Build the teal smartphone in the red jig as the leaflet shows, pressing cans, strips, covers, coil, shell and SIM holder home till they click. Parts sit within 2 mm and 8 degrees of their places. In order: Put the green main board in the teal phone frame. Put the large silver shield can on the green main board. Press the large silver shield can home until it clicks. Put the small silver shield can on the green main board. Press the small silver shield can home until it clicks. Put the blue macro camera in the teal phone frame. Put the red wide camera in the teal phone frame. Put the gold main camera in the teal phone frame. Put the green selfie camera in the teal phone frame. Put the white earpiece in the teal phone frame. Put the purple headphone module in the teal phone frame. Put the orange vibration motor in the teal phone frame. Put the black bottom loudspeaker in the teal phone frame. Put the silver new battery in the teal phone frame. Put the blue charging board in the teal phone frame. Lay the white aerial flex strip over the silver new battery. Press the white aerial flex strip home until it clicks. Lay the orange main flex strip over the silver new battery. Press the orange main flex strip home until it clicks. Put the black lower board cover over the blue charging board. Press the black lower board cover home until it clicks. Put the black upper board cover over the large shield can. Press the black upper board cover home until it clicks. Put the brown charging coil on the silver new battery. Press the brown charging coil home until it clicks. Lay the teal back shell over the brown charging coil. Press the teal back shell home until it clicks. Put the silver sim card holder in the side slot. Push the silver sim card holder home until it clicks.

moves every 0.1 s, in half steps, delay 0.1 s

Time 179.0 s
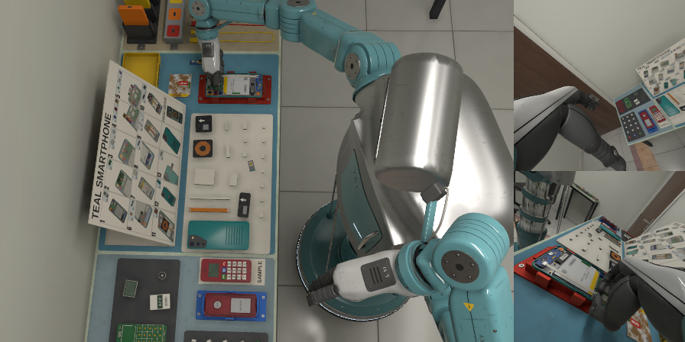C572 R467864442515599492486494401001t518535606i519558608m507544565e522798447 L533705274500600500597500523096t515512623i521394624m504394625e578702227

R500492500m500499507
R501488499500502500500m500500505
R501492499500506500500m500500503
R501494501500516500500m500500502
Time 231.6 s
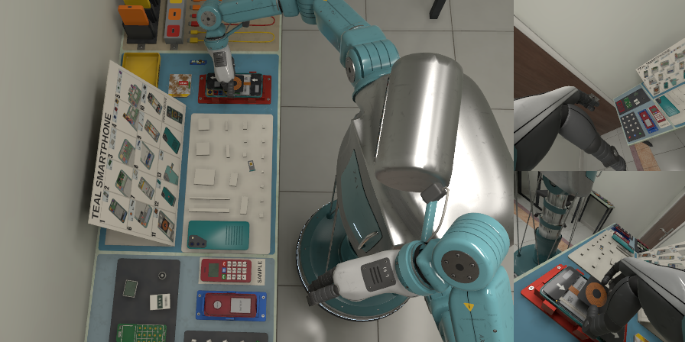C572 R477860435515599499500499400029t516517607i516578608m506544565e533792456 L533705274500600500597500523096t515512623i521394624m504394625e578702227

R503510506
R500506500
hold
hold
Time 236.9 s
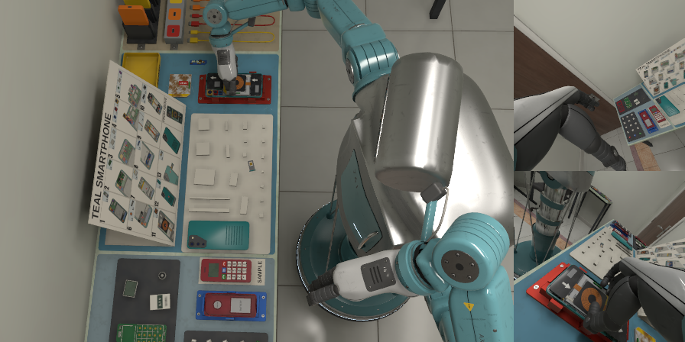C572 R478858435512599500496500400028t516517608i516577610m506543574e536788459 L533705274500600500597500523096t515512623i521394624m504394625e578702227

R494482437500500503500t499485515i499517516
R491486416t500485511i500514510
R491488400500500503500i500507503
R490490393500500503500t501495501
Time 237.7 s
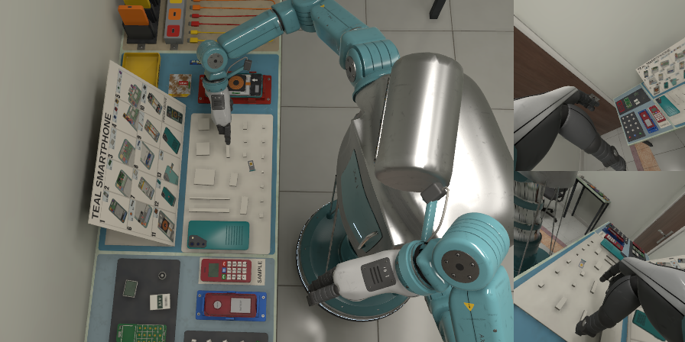C572 R473854394508600500496501400059t515497624i515597626m506543574e529798451 L533705274500600500597500523096t515512623i521394624m504394625e578702227

R488498392498500504500
R488500392498500504500
R490502393498500504500
R491504392498500504500
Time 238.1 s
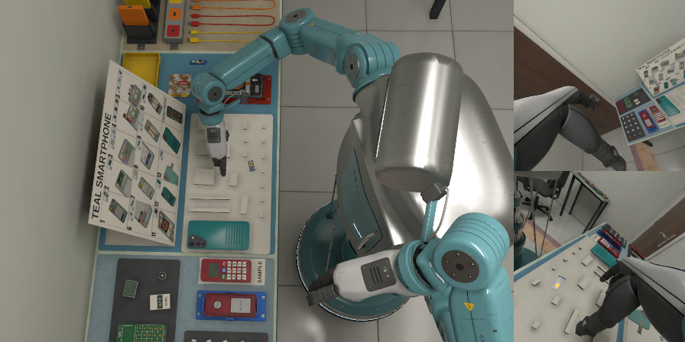C572 R470854371505600500496500400059t515496624i515597626m506543574e522807439 L533705274500600500597500523096t515512623i521394624m504394625e578702227

R490504393
R490506393500500503500
R490508393500500506500
R491510400
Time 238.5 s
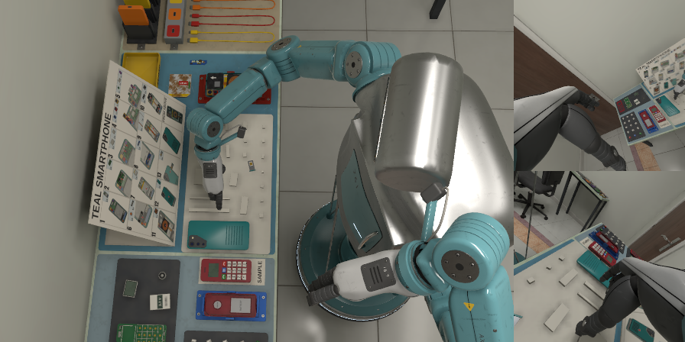C572 R468855348503600500496500400059t515496624i515597626m506543574e514813423 L533705274500600500597500523096t515512623i521394624m504394625e578702227

R490510409
R492512420500502503500
R493512433
R494514449500500503500
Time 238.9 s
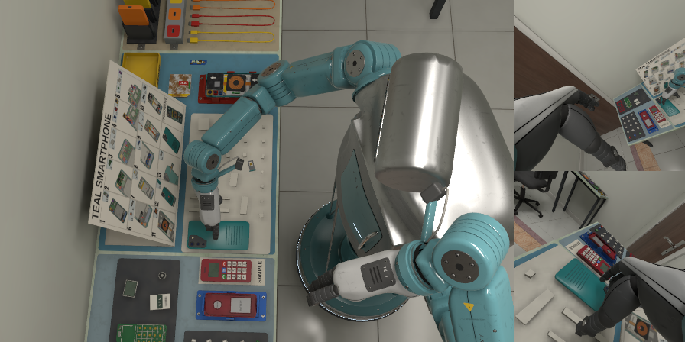C572 R466857330501600500496500400059t515496624i515597626m506543574e509816409 L533705274500600500597500523096t515512623i521394624m504394625e578702227

R496516463
R498514477
R499510490
R500506497499500501500
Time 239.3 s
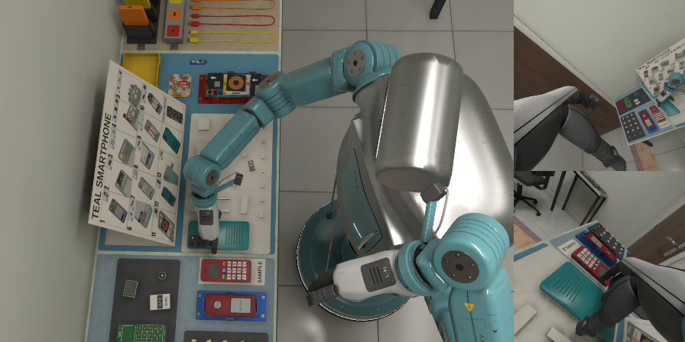C572 R465860325501600500496500400059t515496624i515597626m506543574e508816404 L533705274500600500597500523096t515512623i521394624m504394625e578702227

hold
hold
hold
R503506500
R507514499
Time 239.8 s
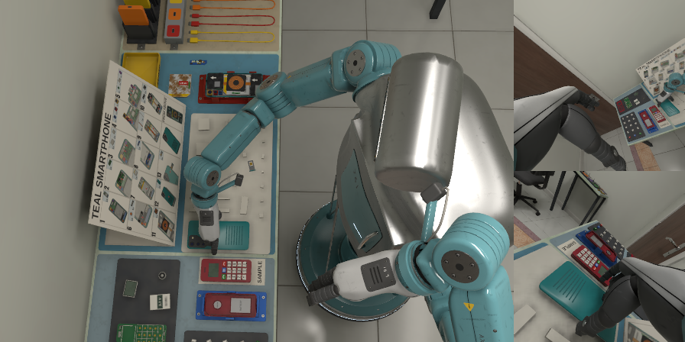C572 R465860325500600500496500400059t515496624i515597626m506543574e509817404 L533705274500600500597500523096t515512623i521394624m504394625e578702227

R507520499
R506522500
R503516500
R500508500
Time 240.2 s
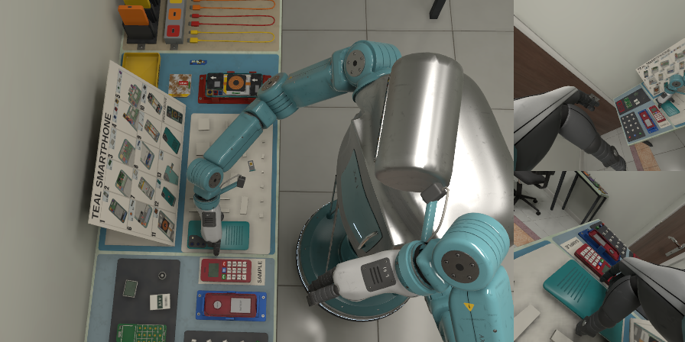C572 R467865325500600500496500400059t515496624i515597626m506543574e510818404 L533705274500600500597500523096t515512623i521394624m504394625e578702227

hold
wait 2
Rt500505500i501496500
hold
Rt500505500i500496500
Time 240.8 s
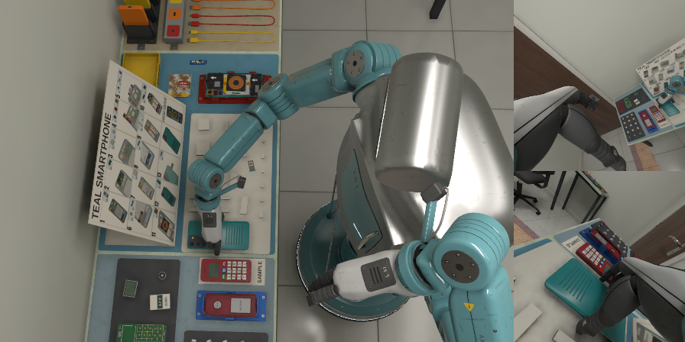C572 R466865325500600500496500400053t516500624i515593626m506543574e510818404 L533705274500600500597500523096t515512623i521394624m504394625e578702227

Rt500504498i500496498
Rt500505496
Rt500506501i500496501
Rt500509502i500491502m500500497
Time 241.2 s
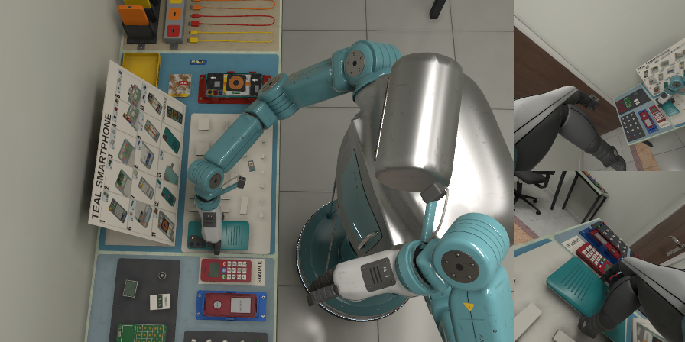C572 R466865325500600500496500400050t516503622i515593624m506543574e510818404 L533705274500600500597500523096t515512623i521394624m504394625e578702227

Rt500513503i501486502
R500498500m500500497
R500496500t500515499i500485500m500500497
R500488500m500500497
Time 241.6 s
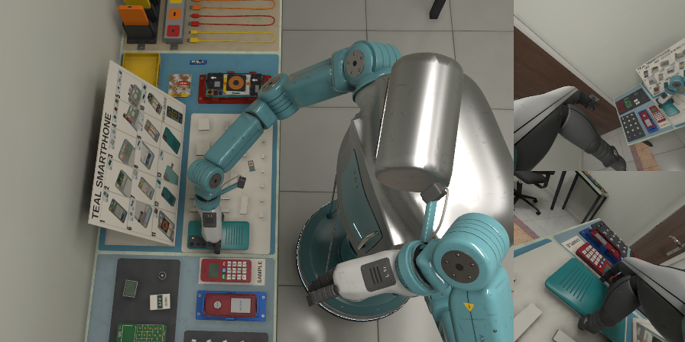C572 R466865325500600500496500400049t515504625i516591625m506544570e510818404 L533705274500600500597500523096t515512623i521394624m504394625e578702227

R500480500m500500497
R500478500
R500482500m500500497
R500488500500498500500
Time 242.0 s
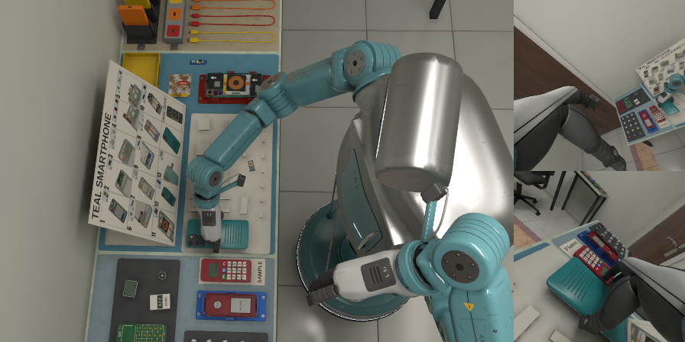C572 R466861325500600500496500400049t515504624i515591625m506544567e509817404 L533705274500600500597500523096t515512623i521394624m504394625e578702227

Rm500500497
hold
hold
R502492509m500501498
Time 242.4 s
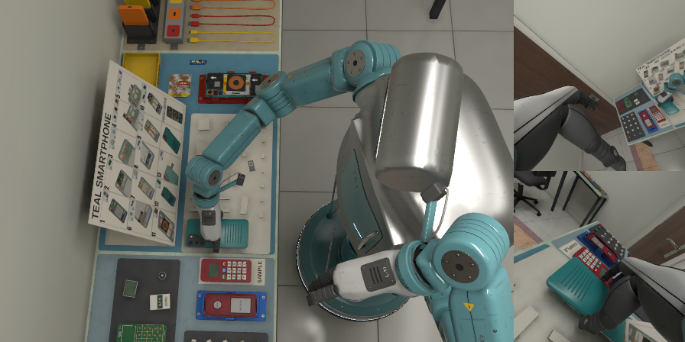C572 R466860325500600500497500400049t515504624i515591625m506544564e509817404 L533705274500600500597500523096t515512623i521394624m504394625e578702227

R503484521
R504482543
R506482563501500501500
R507484582
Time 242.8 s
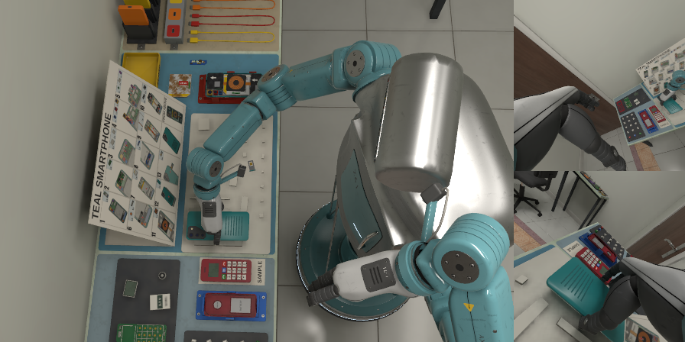C572 R467856333499600500497500400049t515504624i515591625m506545562e511816412 L533705274500600500597500523096t515512623i521394624m504394625e578702227

R508486598
R509488605
R510490607
R510494607500500500500
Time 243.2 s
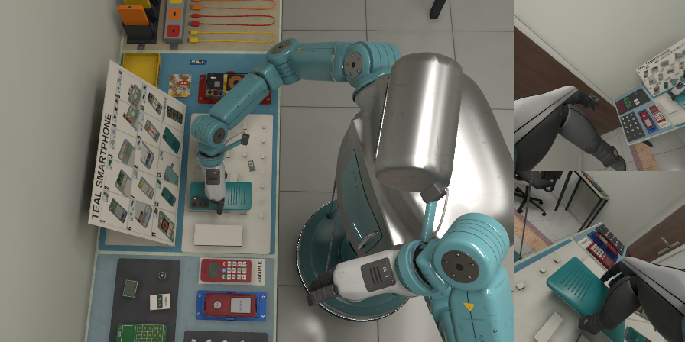C572 R470854355499600500496500400049t515504624i515591625m506545562e517811430 L533705274500600500597500523096t515512623i521394624m504394625e578702227

R508496607
R508496607
R509496605500500500500
R510500607
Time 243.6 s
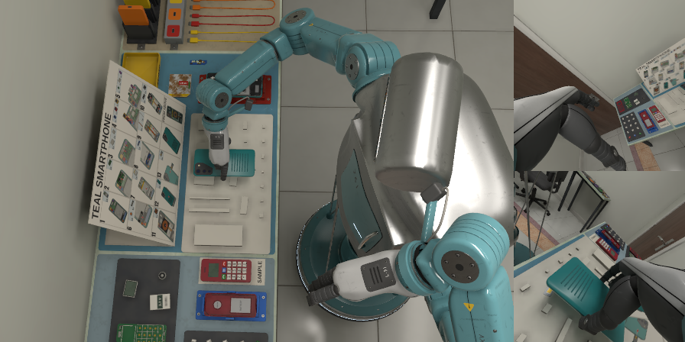C572 R472853378498600500496500400049t515504624i515591625m506545562e526803446 L533705274500600500597500523096t515512623i521394624m504394625e578702227

R509500608
R508502607
R509502605501500501500
R509504605
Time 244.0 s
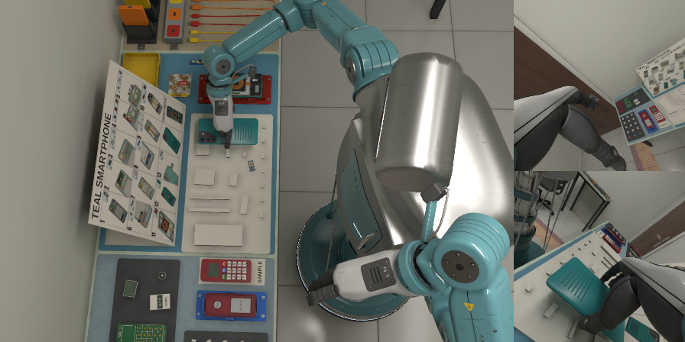C572 R474853401498600500496500400049t515504624i515591625m506545562e534791457 L533705274500600500597500523096t515512623i521394624m504394625e578702227

R509506605
R508508598
R507510591
R508512580
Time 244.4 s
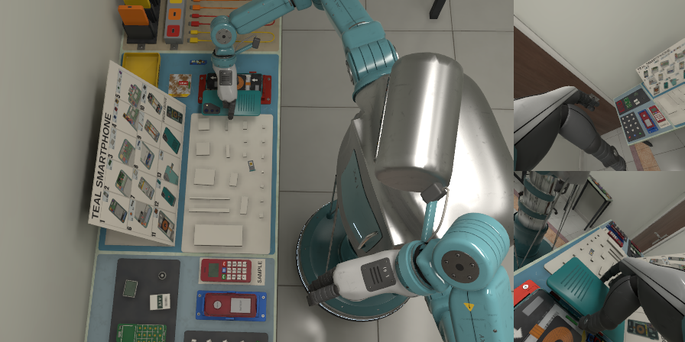C572 R476855422498600500496500400049t515504624i515591625m506545562e539783462 L533705274500600500597500523096t515512623i521394624m504394625e578702227

R505512568
R503514551
R504514537
R502512523
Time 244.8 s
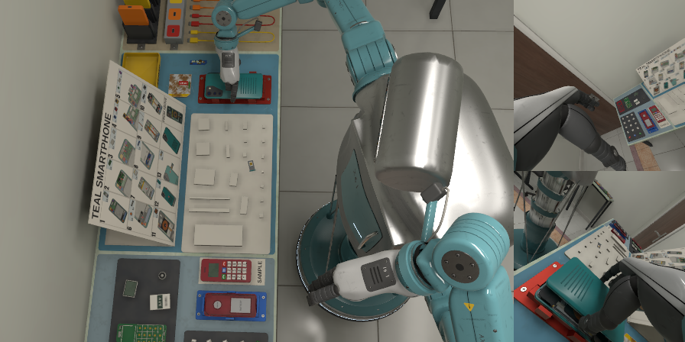C572 R477858434498600500496500400049t515504624i515591625m506545562e541783462 L533705274500600500597500523096t515512623i521394624m504394625e578702227

R501510510
R500506503501500501500
R500502500
hold
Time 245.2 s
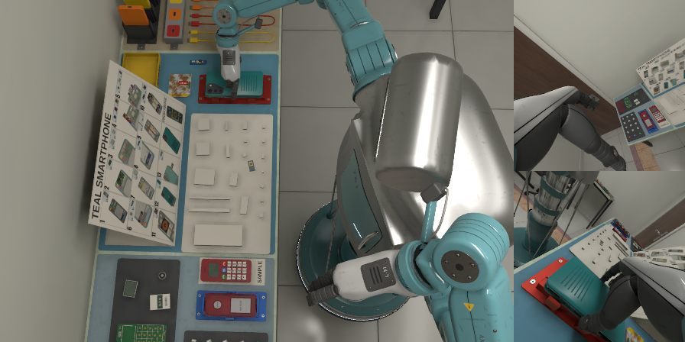C572 R477859436497600500496500400049t515504624i515591625m506545562e541784462 L533705274500600500597500523096t515512623i521394624m504394625e578702227

hold
R499506501
R497510500499500501500
R497508500
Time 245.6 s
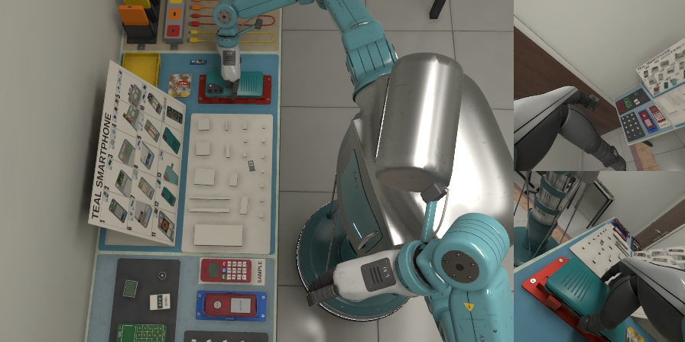C572 R477860436497600500496500400049t515503624i515591625m506545562e541785461 L533705274500600500597500523096t515512623i521394624m504394625e578702227

hold
hold
hold
R500502500499500499500t499507500i501493500
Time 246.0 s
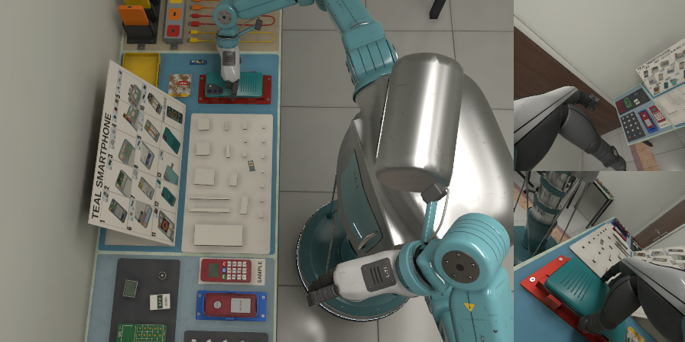C572 R477861436496600500496500400049t515503624i515591625m506545562e541786461 L533705274500600500597500523096t515512623i521394624m504394625e578702227

Rt500501500i500500501
Rt500499500i500501500
Rt500498500i500501500
Ri500502500
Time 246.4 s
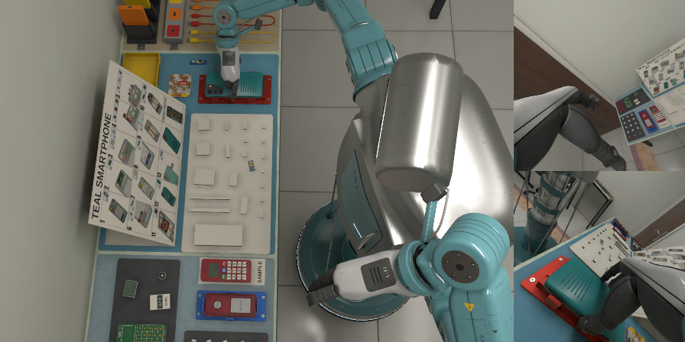C572 R477861436497600500496500400052t516502624i515593625m506545562e541786461 L533705274500600500597500523096t515512623i521394624m504394625e578702227

Rt500498500
hold
hold
R499500501499500499500t499498501
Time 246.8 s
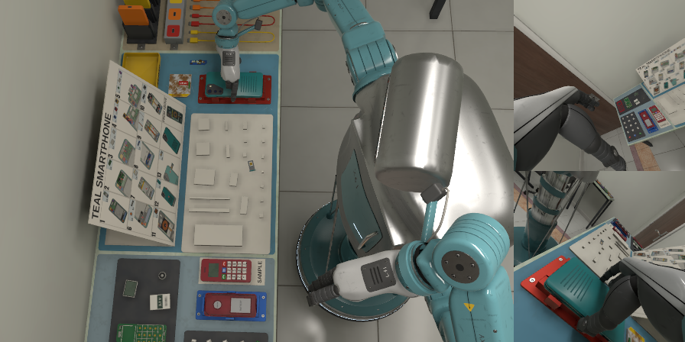C572 R477861436497600500496500400054t516501624i515595625m506545562e541786461 L533705274500600500597500523096t515512623i521394624m504394625e578702227

R499496501500500494500
R497490500501500489500
R496484501499500482500
R494482500498500480500t500501500i500499500m500499505
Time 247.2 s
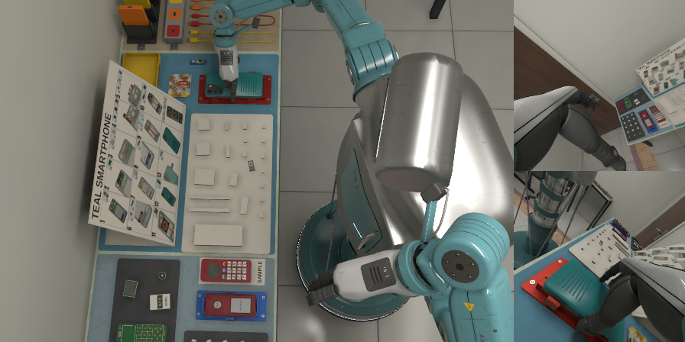C572 R477859436505600499496500400056t515499625i515595625m506545562e537787460 L533705274500600500597500523096t515512623i521394624m504394625e578702227

R494488500499500484500m500499506
R497494500500498492500m500501507
Rm500500506
Rm500500505
